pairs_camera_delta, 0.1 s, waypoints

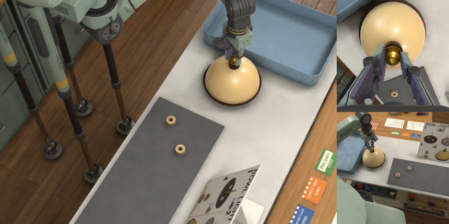R 214 -178 1809, 4 51 86, 54 71 -45, 24. Camera 2452, -4 -52 -86

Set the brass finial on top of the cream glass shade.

position x=+0 y=+0 z=+0 rotation rx=+1.1 ry=+11.7 rz=+20.2 grip=-24
